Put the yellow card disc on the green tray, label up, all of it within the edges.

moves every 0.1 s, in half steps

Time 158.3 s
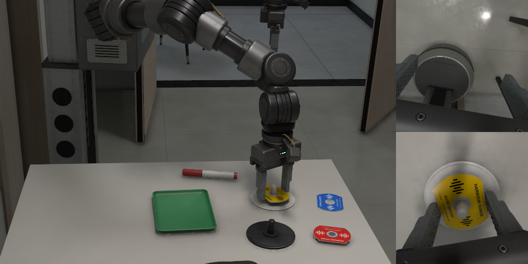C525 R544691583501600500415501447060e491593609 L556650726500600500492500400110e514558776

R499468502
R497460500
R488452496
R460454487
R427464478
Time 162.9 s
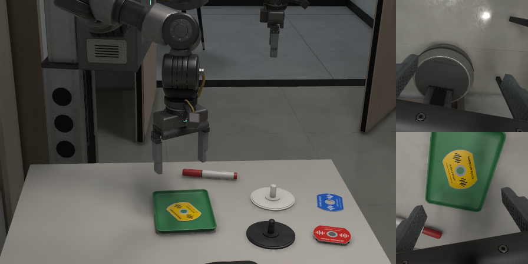C525 R491668570501600500415500447100e437580596 L556650726500600500492500400110e514558776

hold
R500500500
hold
hold
hold
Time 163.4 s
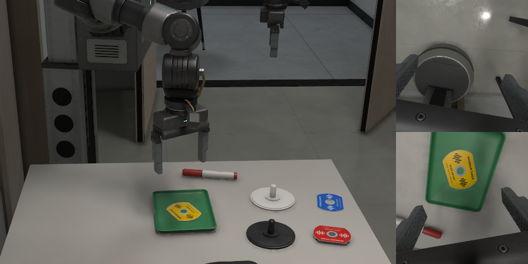C525 R491668570501600500415500447100e437580596 L556650726500600500492500400110e514558776

hold
hold
hold
hold
hold
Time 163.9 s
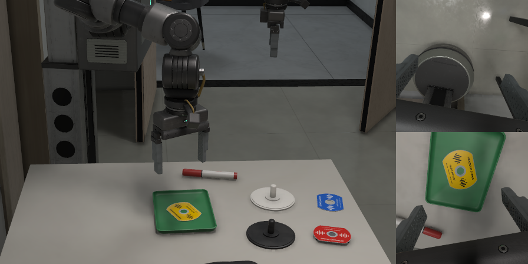C525 R491668570500600500415500447100e437580596 L556650726500600500492500400110e514558776

done
